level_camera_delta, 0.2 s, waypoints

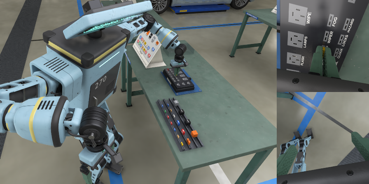R -102 620 361, 0 100 0, -47 0 -88, 110. L 329 882 1305, 1 100 0, -96 1 -28, 4. Base. Camera 952, 2 64 77, 100 -4 0

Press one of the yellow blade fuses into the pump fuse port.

R500500500 L500509500500500500496 B500500500
